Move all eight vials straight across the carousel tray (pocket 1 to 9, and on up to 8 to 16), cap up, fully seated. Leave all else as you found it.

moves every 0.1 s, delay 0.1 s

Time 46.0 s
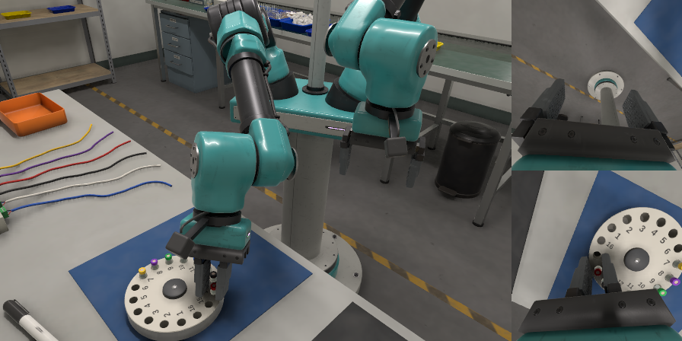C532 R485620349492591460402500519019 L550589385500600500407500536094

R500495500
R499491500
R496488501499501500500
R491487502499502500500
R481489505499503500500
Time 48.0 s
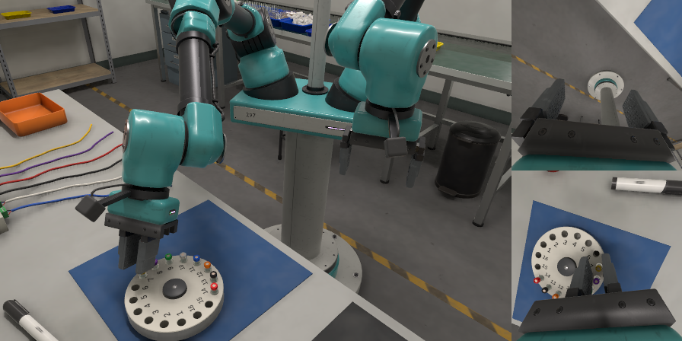C532 R455615357485588456405500532019 L550589385500600500407500536094

R500508500
R500510500
R500509500
R500506500
hold
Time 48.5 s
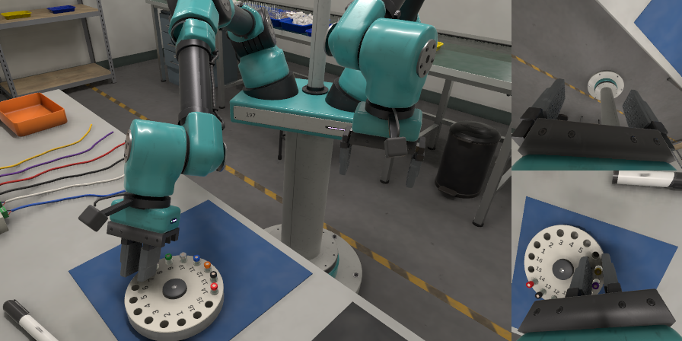C532 R455619357485588456405500532019 L550589385500600500407500536094

hold
R500501500499500500489
hold
R499500500
hold
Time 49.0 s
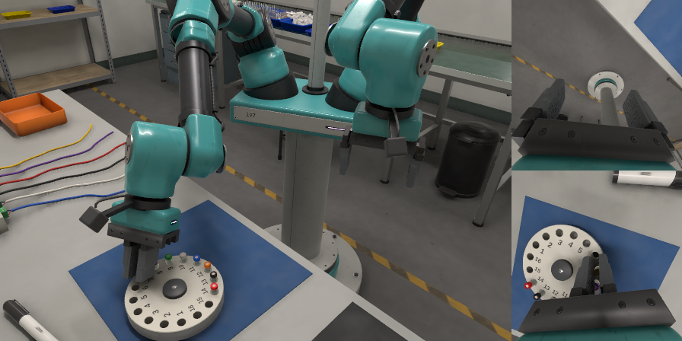C532 R455620357485588455405501532011 L550589385500600500407500536094

hold
R500500500500500501496
R500500500500500501504
hold
hold
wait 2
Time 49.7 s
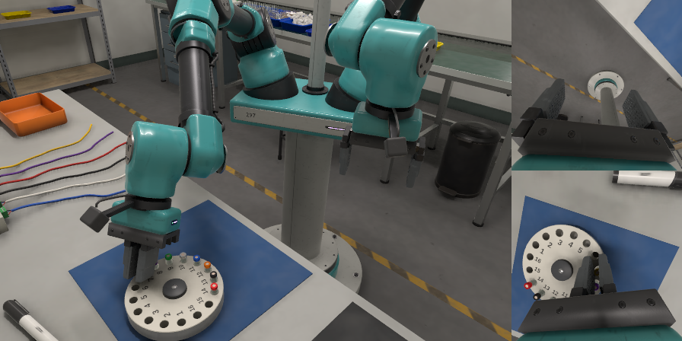C532 R455620357485588455405500532011 L550589385500600500407500536094

R500496500
R500492500
R500488500
R500486500
R501484499
R505486498
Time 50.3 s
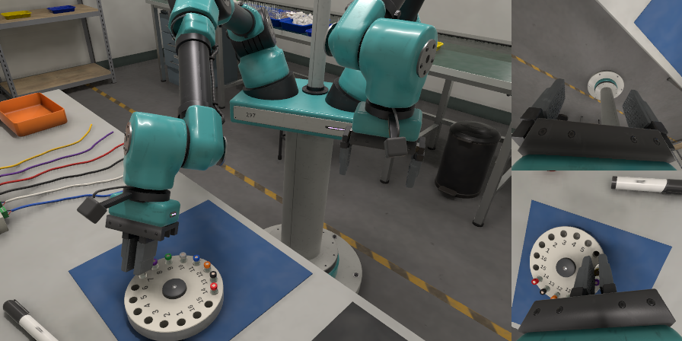C532 R455615357485588455405500532011 L550589385500600500407500536094

R513490494
R522493489
R531497484
R537499481
R540503480
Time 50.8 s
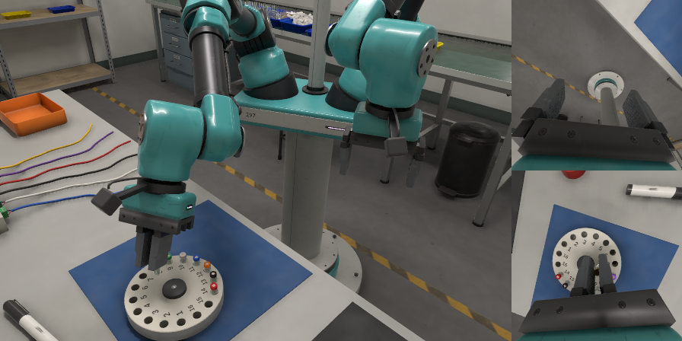C532 R464610352485588455405500532011 L550589385500600500407500536094

R538504481
R529505486500500500500
R519506491
R511506494
R505506497
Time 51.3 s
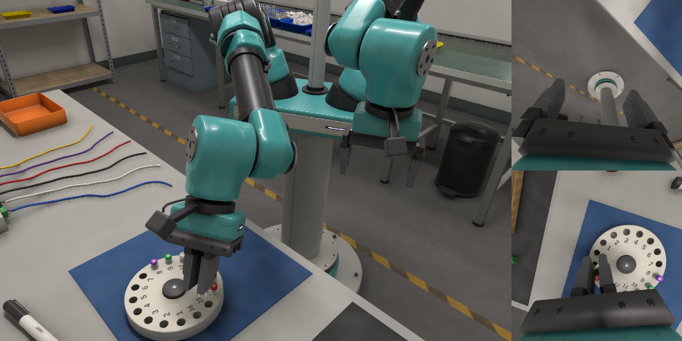C532 R482612344485588455405500532011 L550589385500600500407500536094

R501504499
R500502500
hold
hold
R500501500
R499503500
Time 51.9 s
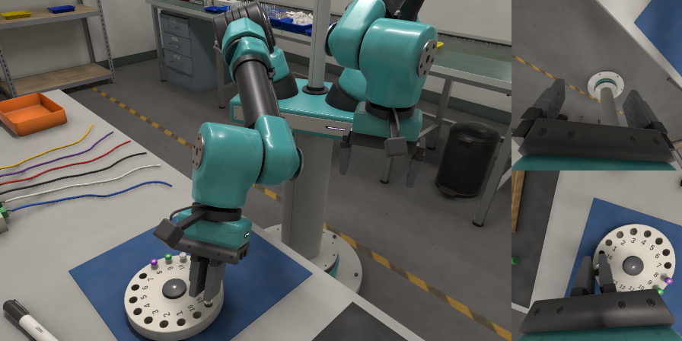C532 R483614343485588455405500532011 L550589385500600500407500536094

R499505500
R500506500
R500506500
R500505500
R500506500
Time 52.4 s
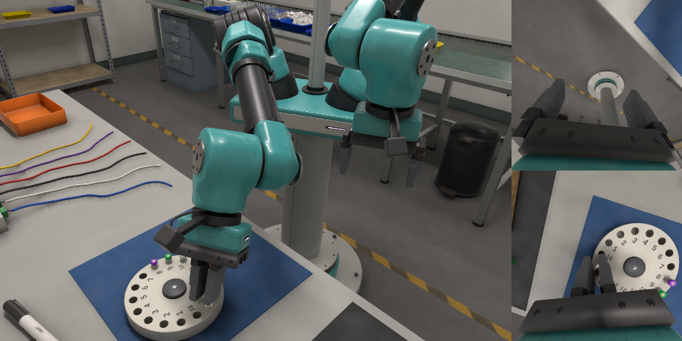C532 R483616343485588455405500532011 L550589385500600500407500536094

R500505500
R500505500
R500505500
R500505500
hold
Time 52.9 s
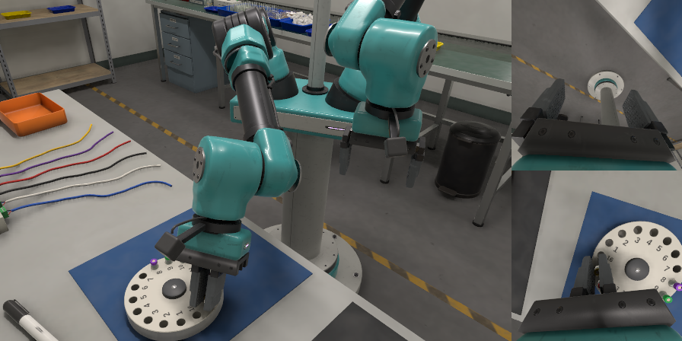C532 R483619343485588455405500532011 L550589385500600500407500536094

hold
hold
R500500500500500500510
R500500500500500500508
hold
hold
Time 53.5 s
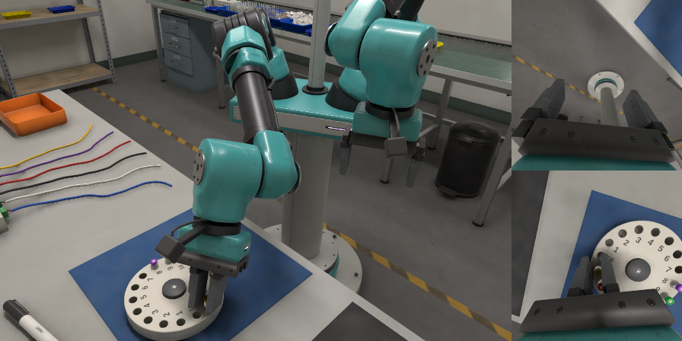C532 R483620343485588455405500532019 L550589385500600500407500536094

R500497500
R500493500
R498489501500501500500
R495488503499503500500
R489487508498505501500
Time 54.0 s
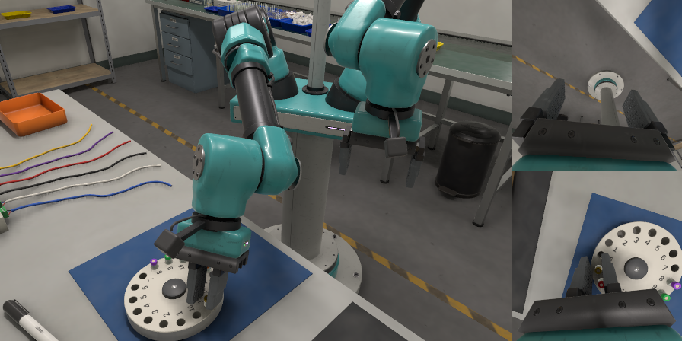C532 R483617343485588455405500532019 L550589385500600500407500536094

R480489515497506502500
R470491521496508502500
R465496526496509502500
R463500528496509502500
R467503525496509502500
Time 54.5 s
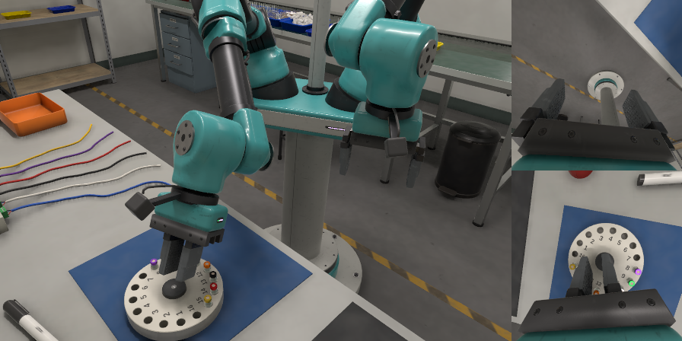C532 R470612353476585453411499545019 L550589385500600500407500536094

R473505521496508502500
R483504513497506501500
R492503506498503500500
hold
hold
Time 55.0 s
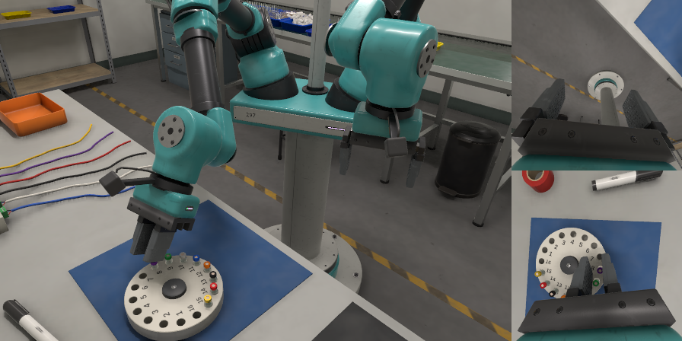C532 R458614362468581451417500555019 L550589385500600500407500536094

R500500500
hold
R500502500
R500505500
R500508500
R500510500
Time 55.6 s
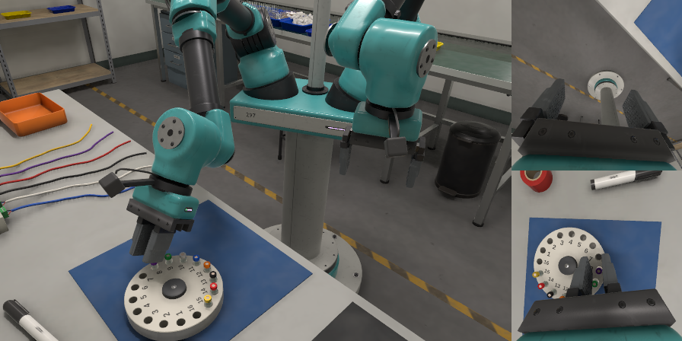C532 R458615362468581451417500555019 L550589385500600500407500536094

R500509500
R500506500
hold
R500501500
R500500500500501500489
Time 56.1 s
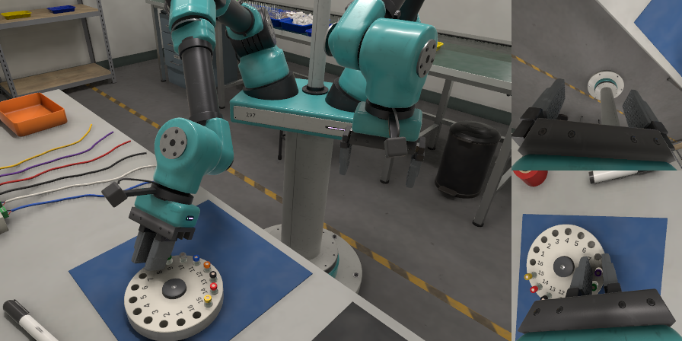C532 R458618362468581451417500555019 L550589385500600500407500536094

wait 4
R500500500500500500497
R500500500500500500497
R500500500500500500497
R500500500500500500497
R500500500500500500497
R500497500500500500497
R500493500500500500497
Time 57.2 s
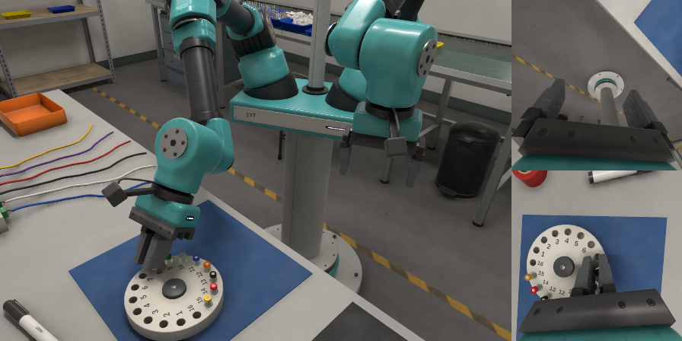C532 R458618362467581451417500556010 L550589385500600500407500536094

R500488500500500500497
R500486500500499500497
R501485498500499500497
R504487496500499500497
R510489490500497500497
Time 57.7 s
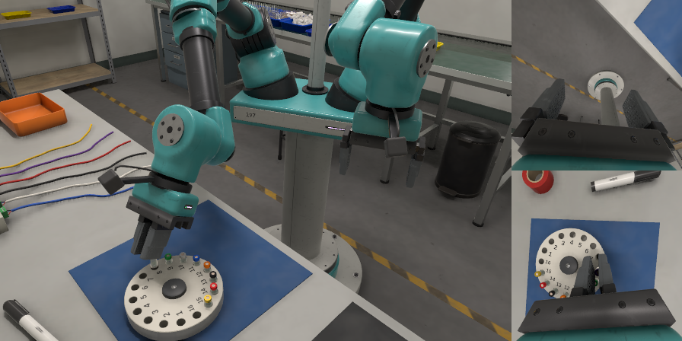C532 R458612362468581451417500555010 L550589385500600500407500536094

R516492482500496500500
R524496473500496500500
R529499467500496500500
R530502466500496501500
R528504468500496501500
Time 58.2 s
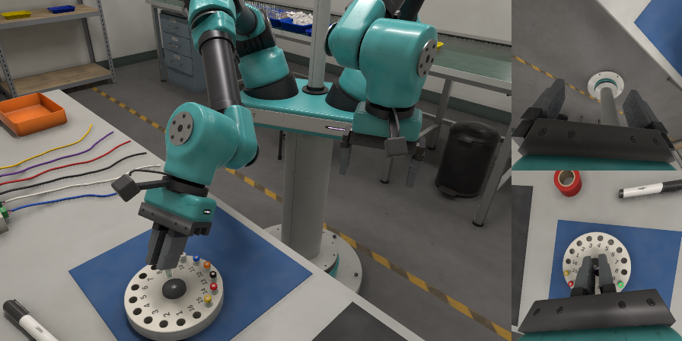C532 R468609350471581449413501550010 L550589385500600500407500536094

R521506476500497500500
R515506483500497500500
R508505490
R504506495
hold
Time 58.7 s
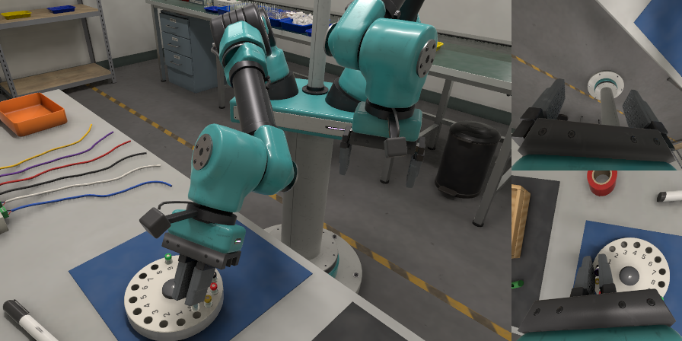C532 R479612339474581448410500544010 L550589385500600500407500536094

R500501500
hold
hold
hold
R500502500
R500504500
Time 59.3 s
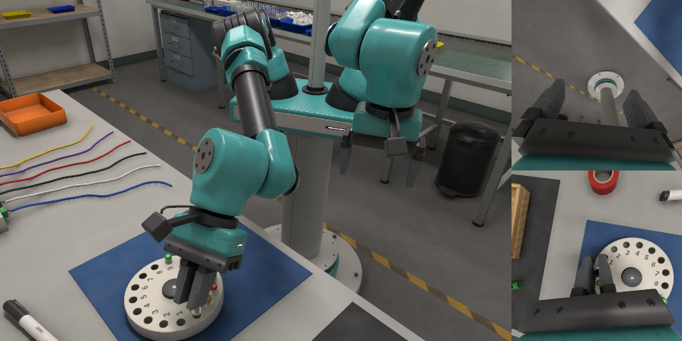C532 R479612338474581448410500545010 L550589385500600500407500536094

R500505500
R500505500
R500506500
R500506500
R500506500
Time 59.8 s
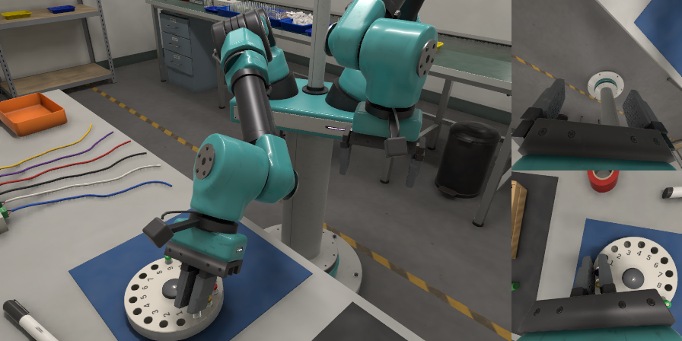C532 R479615338474581447410500545010 L550589385500600500407500536094

R500506500
R500506500
R499505500
hold
hold
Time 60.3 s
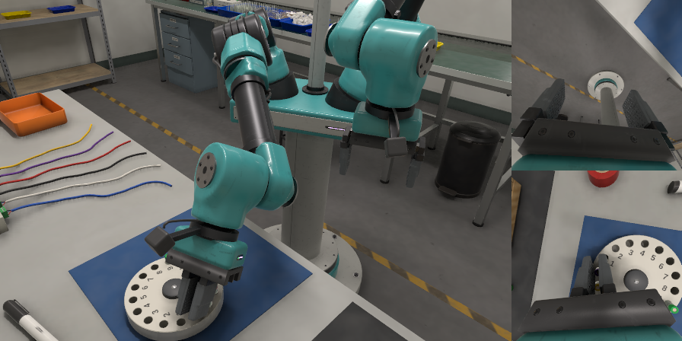C532 R479618338474581448410500545010 L550589385500600500407500536094

R500500500
hold
R500500500500500500509
hold
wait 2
R500499500
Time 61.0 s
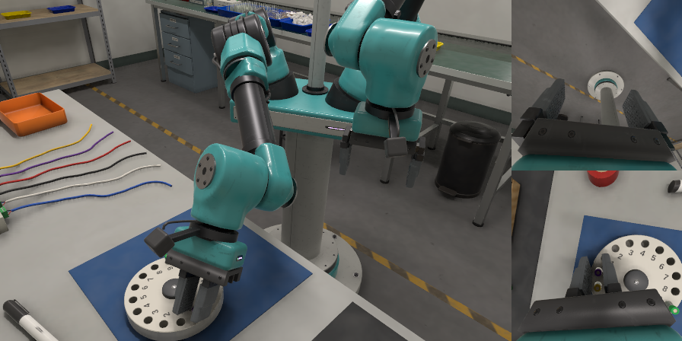C532 R479618338474581448410500545019 L550589385500600500407500536094

R500495500
R500490500
R499483502
R499477506500500500540
R497471511500500500540
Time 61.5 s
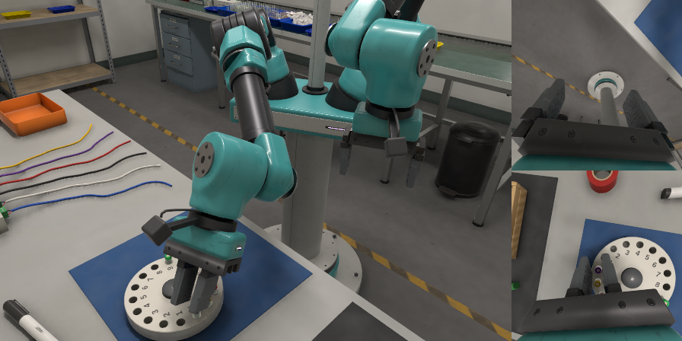C532 R478613339474581447410500545020 L550589385500600500407500536094

R495468517500500500540
R492467525500500500540
R490469530500500500540
R489474532500500499540
R490478533500500499533
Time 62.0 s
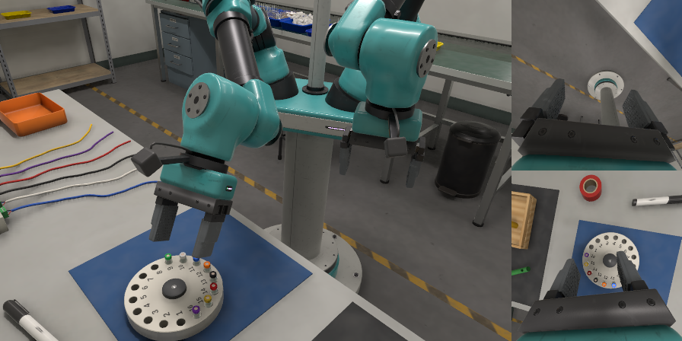C532 R475596351473581447410500545065 L550589385500600500407500536094

R492486526
R493491520
R496496511501500500500
R498498504
R499500501
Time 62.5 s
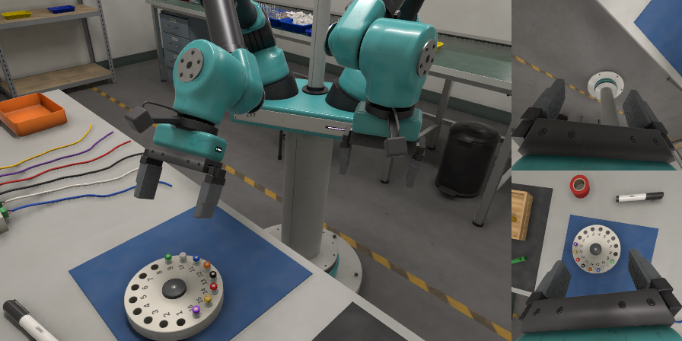C532 R471589362474581447410500544094 L550589385500600500407500536094

hold
R500500500
hold
hold
hold
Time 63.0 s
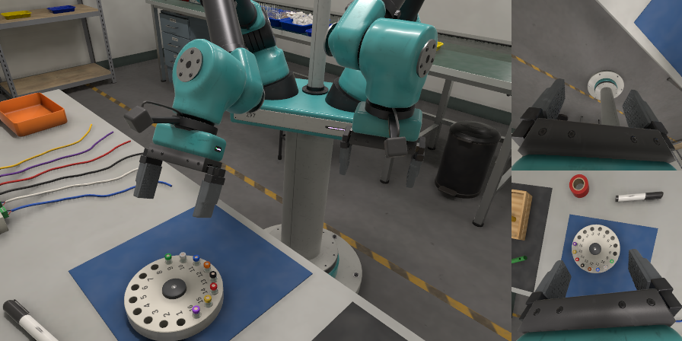C532 R471589362474581447410500544094 L550589385500600500407500536094

hold
hold
hold
hold
hold
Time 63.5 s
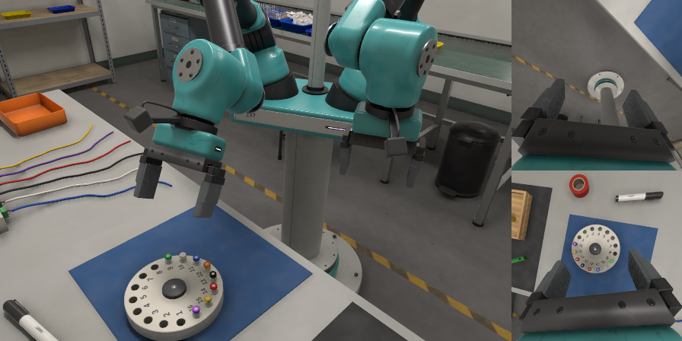C532 R471589362474581447410500544094 L550589385500600500407500536094

done
